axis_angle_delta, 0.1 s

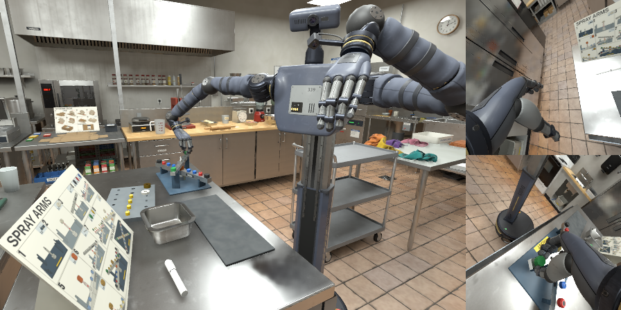R 112 -694 1028, 0 0 -100, 10 100 0, 22, tips 15 28 125, 24 65 125, 6 65 125, -10 40 66, -21 39 60. L 563 237 1328, 0 0 -100, -100 0 0, 96, tips 15 12 123, 21 -106 124, 4 -106 125, -13 -107 122, -28 -104 102. Base. Camera 1100 383 1392, -77 -58 -26, -60 80 1

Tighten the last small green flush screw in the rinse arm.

right position: 0.0 0.0 0.0; rotation: 0.01 0.01 -1.00 1.8; gripper: 1.9; thumb: 0.0 0.7 -0.2; index: 0.0 0.0 0.0; middle: 0.0 -0.1 0.0; ring: 0.0 0.0 -0.1; little: 0.0 0.0 0.0
left position: 0.0 0.0 0.0
base: 0.0 0.0 0.0
